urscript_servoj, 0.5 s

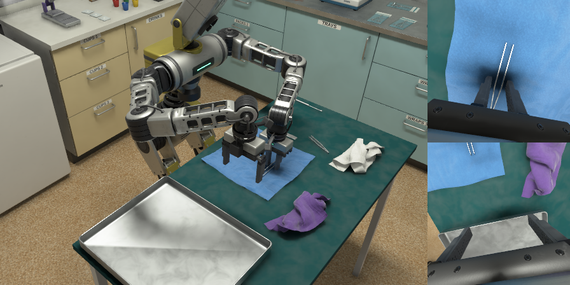R joints 102 47 -86 84 97 -103 -51, 494 -271 182, 0 0 -100, 100 -2 0, 110. L joints 86 8 -94 79 87 -85 -19, 455 -23 16, 0 0 -100, -100 1 0, 28. Torso joints 363. Base. Camera 1016 -1039 1003, -50 61 -62, 77 64 1
servoj([1.7796, 0.8241, -1.5073, 1.4693, 1.6932, -1.8027, -0.8904]) # right
rq_move(0) # right
servoj([1.4954, 0.1378, -1.6413, 1.3817, 1.5177, -1.4764, -0.3311]) # left
rq_move(190) # left
set_torso([0.363])
set_base([0.000, 0.000, 0.0000])

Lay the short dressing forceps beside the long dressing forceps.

servoj([1.5211, 0.1458, -1.6188, 1.3945, 1.5377, -1.5065, -0.3295]) # left
rq_move(183) # left
set_base([0.000, 0.000, 0.0002])
